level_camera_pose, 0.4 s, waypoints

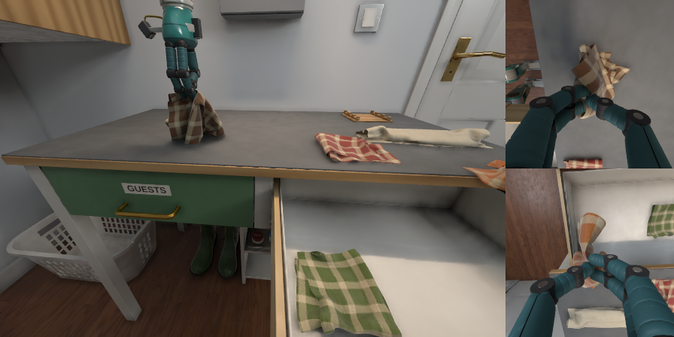R 470 27 180, 0 100 0, -100 0 10, 0, tips 0 -3 141, 12 7 145, -12 7 144. L -145 39 451, -1 100 1, 14 -1 99, 0, tips 0 3 141, 12 -7 145, -12 -7 145. Base. Head 5 28. Camera 340, 0 47 88, 100 0 0
R617507295500600500400500510000t500500500i500500500m500500500 L464510363499600501514499599000t500500500i500500500m500500500 B500500500 E500500

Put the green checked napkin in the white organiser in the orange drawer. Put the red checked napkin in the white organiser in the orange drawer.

Rt500515492i500486493m500486493 L468527350500600501514499599000t500487493i500514493m500515493
